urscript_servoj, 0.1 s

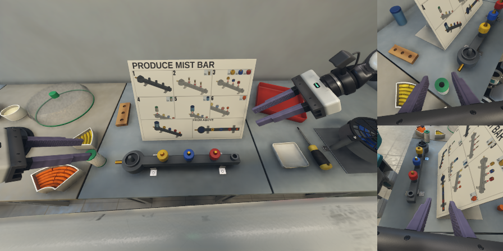R joints 61 83 -59 110 125 -70 118, 406 -255 160, 9 68 -72, 99 -13 0, 45. L joints 77 114 -88 133 -67 47 -43, 335 330 114, 41 -48 -78, -76 -65 0, 58. Torso joints 375. Base. Head -3 54. Camera 143 -4 484, 59 -3 -81, -5 -100 0
servoj([1.0729, 1.4411, -1.0355, 1.9198, 2.1798, -1.2223, 2.0622]) # right
rq_move(165) # right
servoj([1.3425, 1.9895, -1.5423, 2.3201, -1.1750, 0.8155, -0.7477]) # left
rq_move(139) # left
set_torso([0.375])
set_base([0.000, 0.000, 0.0000])
set_head([-0.0521, 0.9433])

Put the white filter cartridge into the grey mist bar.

servoj([1.3137, 1.9715, -1.5938, 2.3117, -1.2047, 0.7535, -0.7702]) # left
set_base([0.000, 0.000, 0.0002])
set_head([-0.0497, 0.9407])
